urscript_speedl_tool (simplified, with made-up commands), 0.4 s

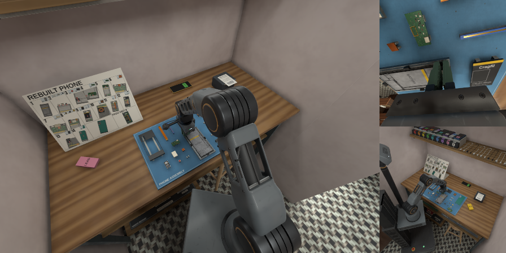R -21 659 463, 0 100 -1, -51 0 86, 6. Base. Head 10 53. Camera 696, 0 80 61, 100 0 0

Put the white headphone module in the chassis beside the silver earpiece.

speedl(in_tool([0.000, 0.001, -0.002, 0.00, 0.00, 0.00]), a=5)
rq_move(223)
set_base([0.000, 0.000, 0.000])
set_head([0.00, 0.00])
